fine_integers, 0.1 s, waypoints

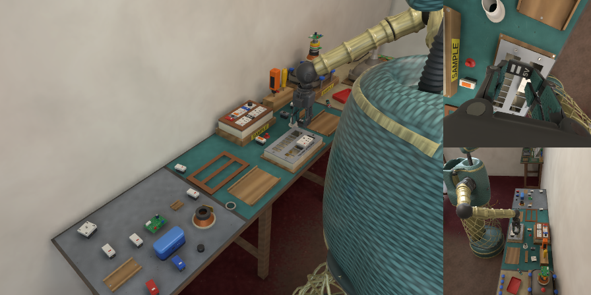R 646 -306 125, 2 -1 -100, -96 -29 -1, 45. Camera -212 623 933, 68 -40 -61, -55 -84 -6
64562,-30605,12501,-25195,18718,-314,4462

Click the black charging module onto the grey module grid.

58572,-23513,11671,-24687,19317,-201,3472
